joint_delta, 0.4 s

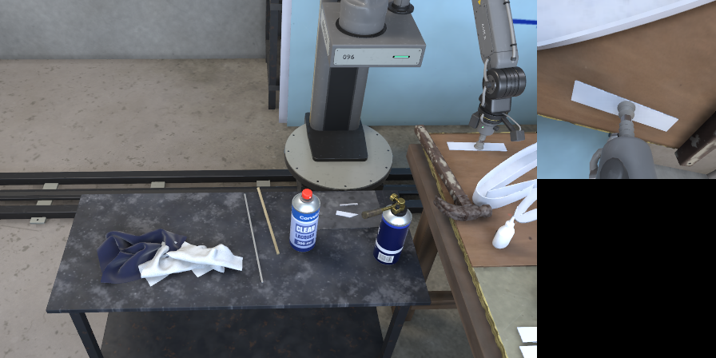R joints -40 55 -21 82 24 47 155, 565 240 751, 0 0 -100, 58 -81 0, 0. Torso joints 411. Base. Camera 1585 -355 1630, -72 3 -70, 3 100 2

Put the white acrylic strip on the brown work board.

R503507502494502502499540 B500500500
